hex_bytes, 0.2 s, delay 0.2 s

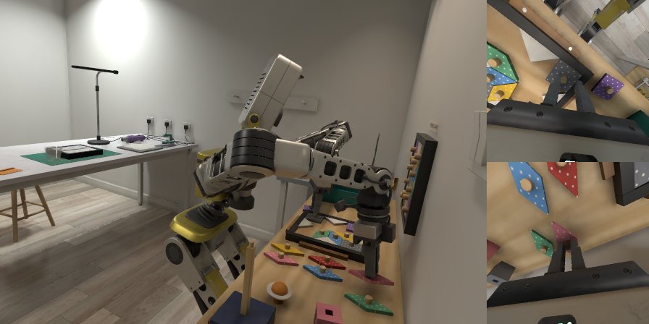R 329 362 579, 13 99 -12, 67 0 75, 12. L 288 361 937, -1 100 0, 4 0 100, 28. Base. Camera 1214, 2 23 97, 100 -9 0

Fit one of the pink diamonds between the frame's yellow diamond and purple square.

8F59AE7B27E37FD75DFFF7EF9E58047EF8C28CCBE7800800800
